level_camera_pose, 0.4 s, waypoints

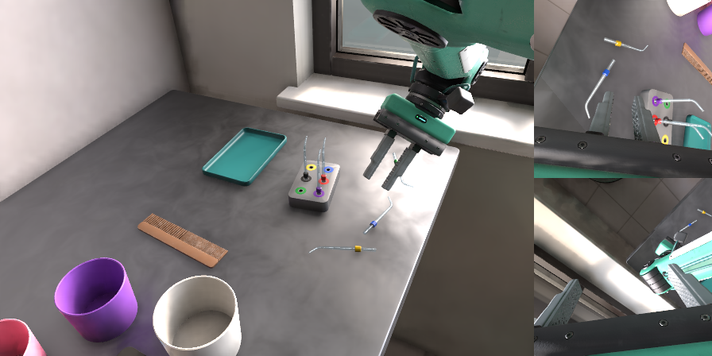R 364 98 528, 0 100 0, -94 0 -35, 110. L 140 419 510, -58 71 -41, -82 -48 33, 24. Camera 479, -6 62 78, 100 10 0
R591524382500600500406500465110 L535605378442571459418452533024

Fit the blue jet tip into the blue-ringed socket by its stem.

L539610375443560444424488564024
